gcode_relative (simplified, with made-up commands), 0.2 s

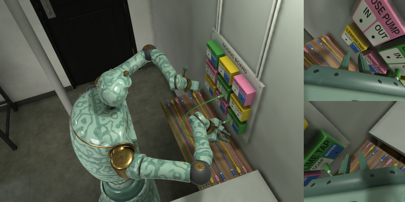R 596 -176 227, 68 -24 -70, -51 -83 -21, 24. L 577 132 308, 73 22 -65, 53 -78 34, 24. Camera 156 -826 1423, 9 65 -76, 96 -27 -11

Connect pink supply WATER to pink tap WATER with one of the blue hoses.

T1 G91 G1 X9.6 Y-26.7 Z-28.9 A-0.6 B1.7 C-8.1 S24.2
T2 G91 G1 X3.2 Y29.2 Z-32.8 A2.1 B1.9 C7.2 S24.3
